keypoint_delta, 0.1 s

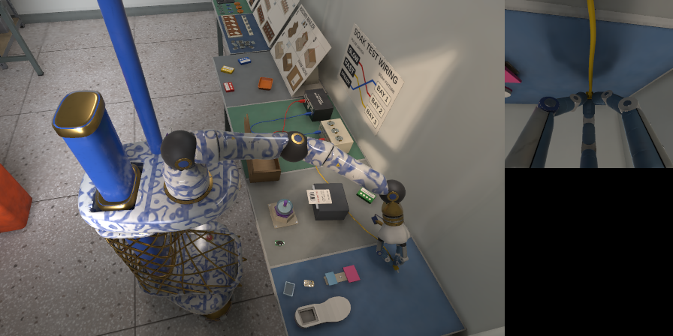R 504 953 349, 21 79 -57, 94 -31 -9, 2, tips 0 -11 145, 11 8 145, -3 1 141. Base. Camera 1808, 3 80 60, 100 -4 0

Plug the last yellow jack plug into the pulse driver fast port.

R498481507507499500499502502t500516491i483481485m505498498
